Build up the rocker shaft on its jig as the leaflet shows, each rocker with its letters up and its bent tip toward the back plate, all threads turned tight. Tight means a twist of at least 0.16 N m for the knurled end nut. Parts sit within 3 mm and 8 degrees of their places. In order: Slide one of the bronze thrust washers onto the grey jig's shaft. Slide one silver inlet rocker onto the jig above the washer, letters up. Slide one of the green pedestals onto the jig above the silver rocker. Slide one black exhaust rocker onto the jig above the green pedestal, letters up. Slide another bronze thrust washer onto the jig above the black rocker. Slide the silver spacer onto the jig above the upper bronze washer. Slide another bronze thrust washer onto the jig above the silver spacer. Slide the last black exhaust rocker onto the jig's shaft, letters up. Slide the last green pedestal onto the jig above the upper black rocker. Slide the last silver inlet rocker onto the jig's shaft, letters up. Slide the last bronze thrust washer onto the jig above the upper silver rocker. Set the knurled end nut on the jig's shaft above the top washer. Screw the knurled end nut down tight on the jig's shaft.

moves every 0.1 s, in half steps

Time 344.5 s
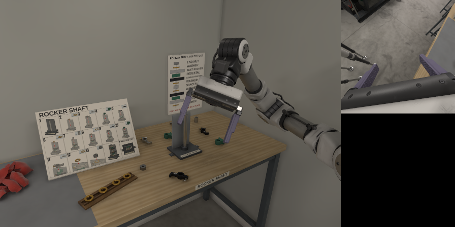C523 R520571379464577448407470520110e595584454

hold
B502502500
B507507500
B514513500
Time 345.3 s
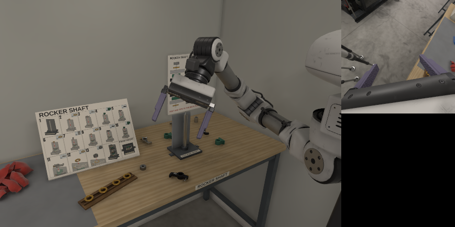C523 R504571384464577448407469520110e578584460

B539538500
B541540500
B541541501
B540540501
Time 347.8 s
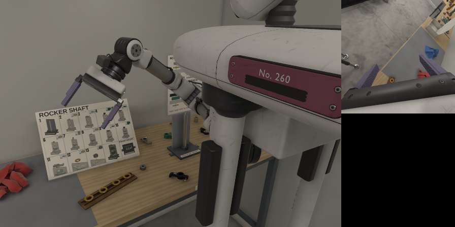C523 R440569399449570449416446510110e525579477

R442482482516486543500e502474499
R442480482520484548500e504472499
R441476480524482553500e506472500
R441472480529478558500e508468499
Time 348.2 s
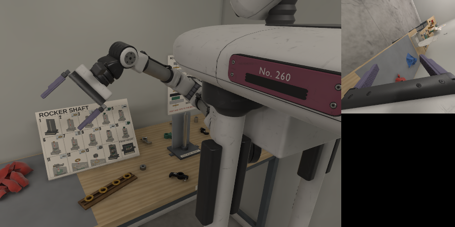C523 R427564394433556452440421491110e526572477

R444470477534476562500e507464497
R451470474538476567500e507466495
R460468468544472569500e507466495
R469468469549470573500e510462494
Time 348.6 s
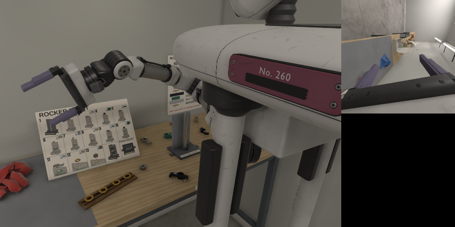C523 R416558388421534450487410459110e527565476

R478472470558470578500e515460494
R490478474566468584500e519460493
R504488483576470587500e526468496
R516502498584474590500e533478498
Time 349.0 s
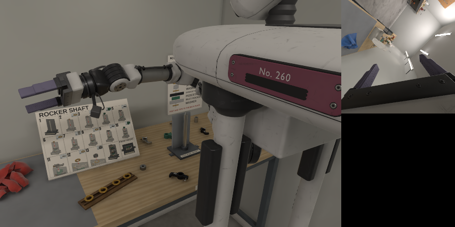C523 R414553383420510442547451427110e531556474

R524518512589476588500e538484498
R528532523594480584500e544490502
R531542531595484581500e546496502
R535554536595484575500e548502503
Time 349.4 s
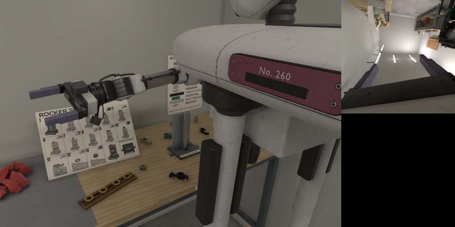C523 R419558387425503434564530429110e540554475

R537564540594484571500e549500500
R541572540592482567500e549498498
R545578540590478562500e548498497
R548584542588476556500e548500497
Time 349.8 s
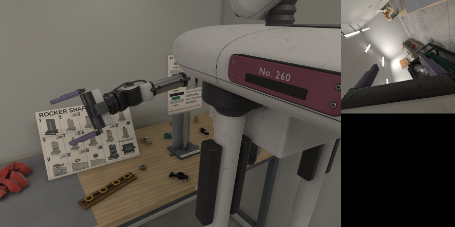C523 R429575396431514429530595490110e551555475

R551588543585472553500e545500495
R553590544583470548500e545500494
R552590546578468541500e542498492
R554588546573468534500
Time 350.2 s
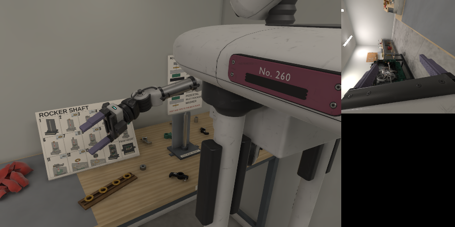C523 R440594406439534429490586550110e561555474

R554586546567466530500
R554582546561466526500
R552576546555466522500
R549566543552468519500
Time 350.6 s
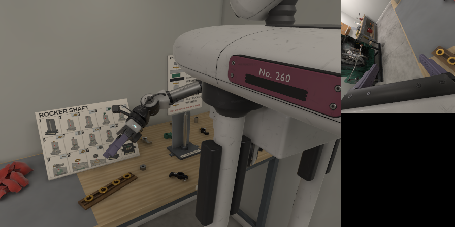C523 R452612416447554435458551576110e568556472

R545560540546472514500
R542552537538474511500
R537544535533476507500
R530536529526480505500
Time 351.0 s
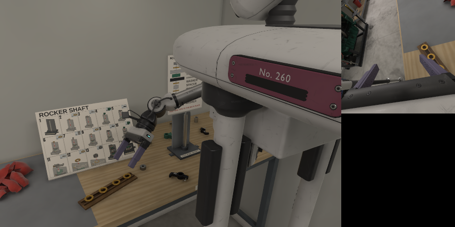C523 R461623424453567443439523576110e574556471

R524528523520484503500
R518520514516488502500
R510512509509494501500
R504506505
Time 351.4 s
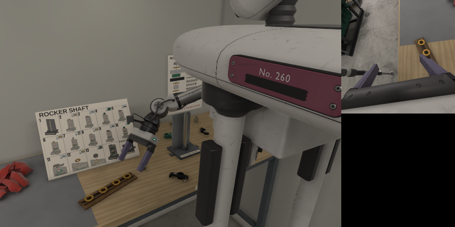C523 R465628427457573447432512572110e575555470

hold
R500500500500500500500
hold
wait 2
R493514522503502501460
